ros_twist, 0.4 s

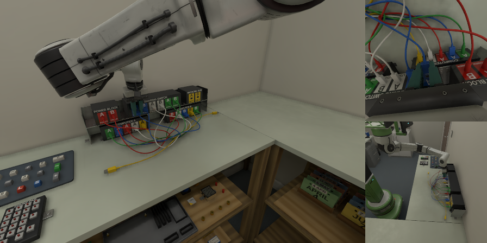R 887 72 124, 21 0 -98, 0 100 0, 19. Base. Camera 167 245 419, 78 -44 -45, -51 -86 -3

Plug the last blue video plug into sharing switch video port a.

twist: {linear: {x: 0.017, y: -0.001, z: 0.000}, angular: {x: 0.01, y: 0.02, z: 0.02}}
gripper: {position: 0.000}
cmd_vel: {linear: {x: 0.000, y: 0.000}, angular: {z: 0.000}}
